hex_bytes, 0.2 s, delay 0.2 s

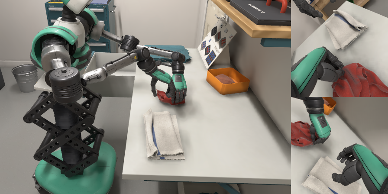R 83 570 992, -1 100 0, 98 1 18, 40, tips 15 19 124, 21 75 126, 4 74 125, -12 75 122, -28 77 109. L 161 686 1123, 0 100 0, 2 0 100, 0, tips 15 -39 124, 21 -52 126, 3 -49 127, -13 -47 121, -28 -49 110. Base. Camera 1520, 1 51 86, 100 -2 0

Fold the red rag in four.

80080080080080080093A800800800800800800800800800800800800800800800800800800800800800FFF800800800800800800800800800800800800800800800800800800
